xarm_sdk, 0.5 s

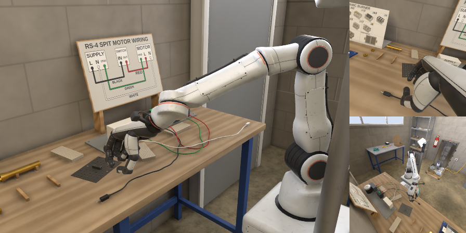R 488 465 911, 5 41 -91, 100 -5 3, 10, tips 24 44 155, 25 89 156, 9 61 105, -14 57 94, -30 55 85. Base. Camera -216 930 1407, 64 -68 -36, -73 -68 -1
arm.set_servo_cartesian([487.8, 465.5, 910.7, 178.0, -24.4, 87.8])
arm.set_gripper_position(61)
arm.move_thumb(24.1, 44.0, 155.0)
arm.move_index(24.8, 88.9, 156.4)
arm.move_middle(8.9, 61.4, 105.4)
arm.move_ring(-13.8, 56.9, 93.7)
arm.move_little(-30.3, 55.1, 84.8)
base.move(0.0, 0.0, 0.0)

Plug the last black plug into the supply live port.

arm.set_servo_cartesian([467.0, 499.7, 891.7, 180.3, -25.0, 96.2])
arm.move_thumb(24.2, 44.1, 155.0)
arm.move_index(24.3, 88.8, 157.1)
arm.move_middle(8.7, 61.6, 104.9)
arm.move_ring(-13.9, 56.6, 93.9)
arm.move_little(-29.9, 55.1, 84.8)
